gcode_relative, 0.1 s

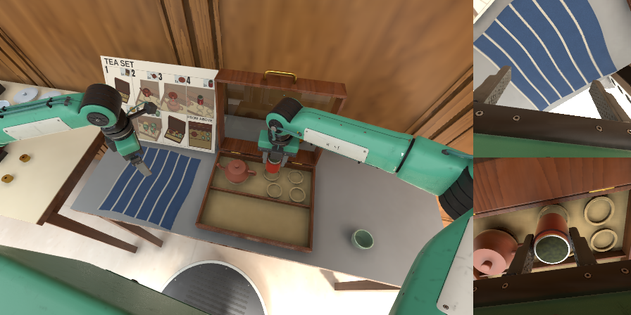R 570 -94 897, -1 0 -100, 10 -100 0, 47. L 420 282 964, -1 -1 -100, -67 -74 1, 110. Base. Camera 193 -109 1507, 49 19 -85, 32 -95 -2

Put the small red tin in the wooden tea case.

T1 G91 G1 X-0.3 Y0.3 Z-9.3 A0.0 B0.0 C0.0 S43.3
